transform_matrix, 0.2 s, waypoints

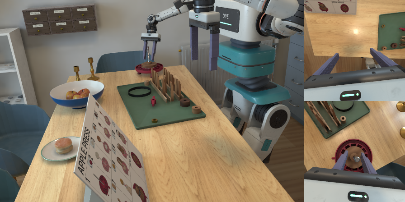R 331 -671 118, 28 27 -92, 71 -70 0, 51. L 420 319 356, 0 0 -100, 0 -100 0, 128. Base. Camera 863 1198 640, -25 -88 -40, -95 30 -6
right matrix: 0.648 0.710 0.276 0.331 0.654 -0.704 0.275 -0.671 0.390 0.002 -0.921 0.118; gripper: 0.051
left matrix: 1.000 0.002 0.001 0.420 0.002 -1.000 0.000 0.319 0.001 0.000 -1.000 0.356; gripper: 0.128
base: 0.000 0.000 0.000

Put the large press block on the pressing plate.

right matrix: 0.653 0.710 0.264 0.353 0.660 -0.704 0.262 -0.633 0.372 0.003 -0.928 0.145
left matrix: 1.000 0.002 0.001 0.420 0.002 -1.000 -0.001 0.320 0.001 0.001 -1.000 0.356
